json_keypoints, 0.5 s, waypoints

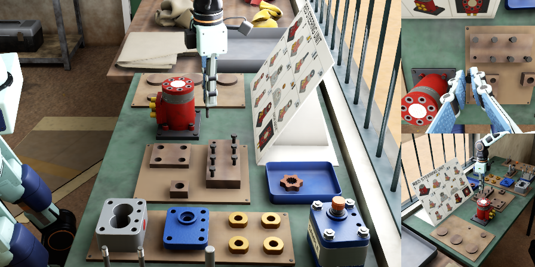R 540 -75 970, 1 1 -100, 1 -100 -1, 12. Base. Camera 314 -1095 1527, 16 83 -53, 98 -21 -2
{"arm": {"points": [539.5, -75.3, 1089.8, 540.4, -58.8, 969.9, 540.5, -90.5, 969.7]}, "base": [0.0, 0.0, 0.000]}

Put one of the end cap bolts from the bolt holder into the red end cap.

{"arm": {"points": [486.8, 16.9, 1155.9, 485.1, 31.1, 1036.0, 487.1, 4.2, 1035.8]}, "base": [-0.1, 0.1, 0.000]}
